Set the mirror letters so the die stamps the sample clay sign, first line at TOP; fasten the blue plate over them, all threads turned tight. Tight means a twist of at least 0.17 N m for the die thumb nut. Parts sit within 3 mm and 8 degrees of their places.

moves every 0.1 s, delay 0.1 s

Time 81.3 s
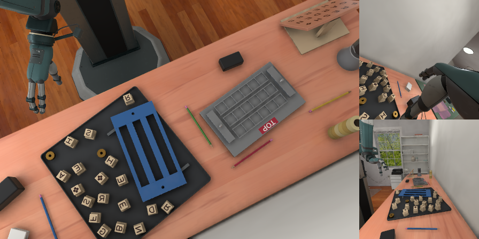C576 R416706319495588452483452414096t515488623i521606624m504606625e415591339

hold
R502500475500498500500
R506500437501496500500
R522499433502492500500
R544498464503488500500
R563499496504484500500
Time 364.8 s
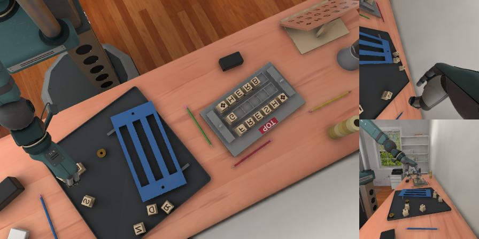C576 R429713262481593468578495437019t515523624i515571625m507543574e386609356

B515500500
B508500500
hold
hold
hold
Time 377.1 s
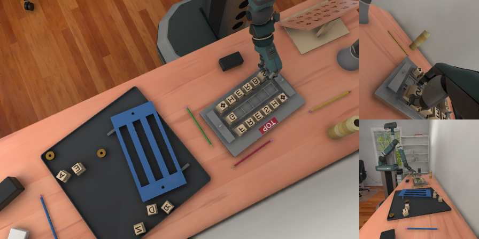C576 R581757357495599487551491415013t515526624i516563625m507543569e552625417

R500500500
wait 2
R500503500499500499500
R500505500498501499500t501504499
R500506500
R499505500
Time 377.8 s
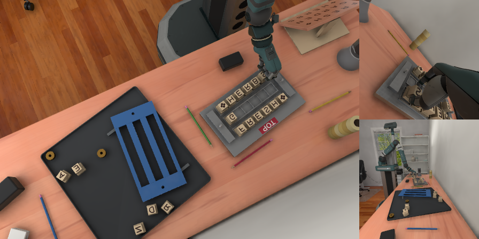C576 R581759357496599485551489415013t515526624i516563625m507543569e553627415

R499503500
R499501501
R499500501
R499500500
R500502499503500501500
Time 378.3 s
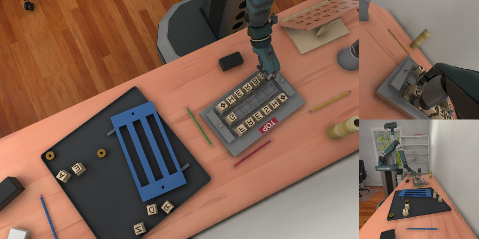C576 R581760357496599485551489414013t516526624i516563625m507543569e553628414

R501504498505500502500
R503504499505499502500
R503503500503499502500
R502502501
hold
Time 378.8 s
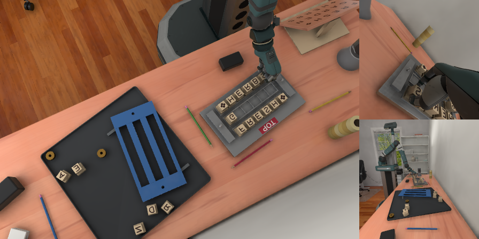C576 R581762356493599491552496414013t516526624i516563625m507543569e554628414

hold
R500501500t500502500i500498500
Rt500501500i500499500
Rt500499500i500501500
Rt500497500i500503500
Rt500496500i500504500
hold
Rt500499500i500505500m500500502
Rt500501500
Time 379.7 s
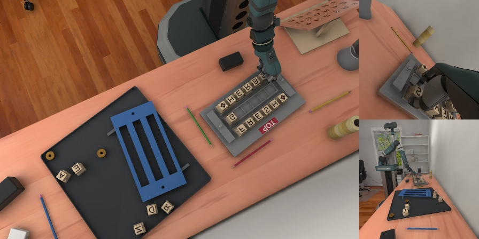C576 R581762357493599491552496414018t515522624i516567626m507543569e554629414

R500499500m500499503
R500493500m499500503
R500485500
R499475500m500501502
R497468498500501500500
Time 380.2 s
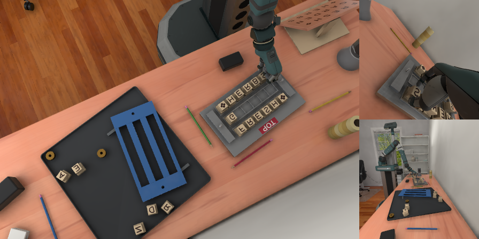C576 R581759356493599491552496414019t516523624i516571626m506543573e553627415

R488465490501505499500m500500501
R478465480501508499500
R469466471502511498500
R463467467502513498500
R459468465502514498500
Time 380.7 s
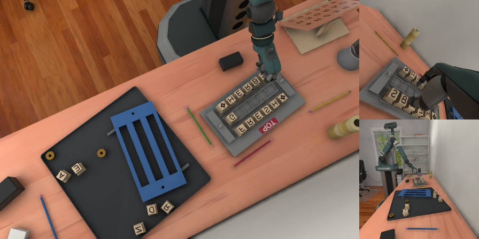C576 R574742349494600493543496410019t516523624i516571626m506543574e545617423

R457470464501513498500
R457471463501513498500
R457471463501513498500
R457471463501513497500
R457472464501512498500
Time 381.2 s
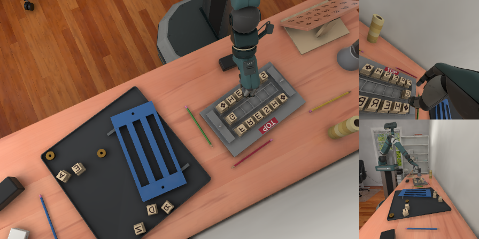C576 R554727331497600497520498402019t516523624i516571626m506543574e535614424

R460474467501511498500
R466478472500509498500
R475484480500507499500
R483489487500504499500
R490494494
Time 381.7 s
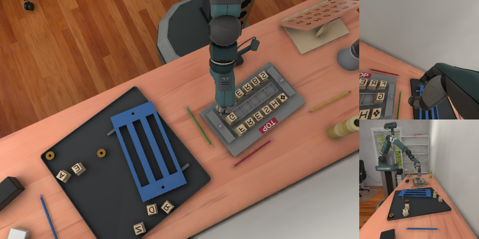C576 R537715316501600499502499400019t516523624i516571626m506543574e529616420

hold
R499500500
hold
R500500500500500500500 B501500500
B507500500
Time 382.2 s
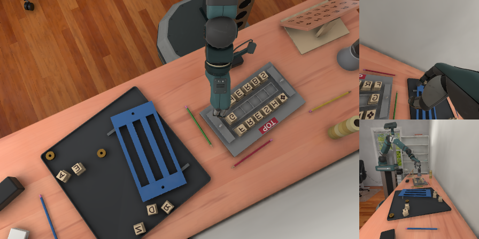C576 R534713314501600499501499400019t516523624i516571626m506543574e528617420

B519500500
B533500500
B545500500
B555500500
B562500500
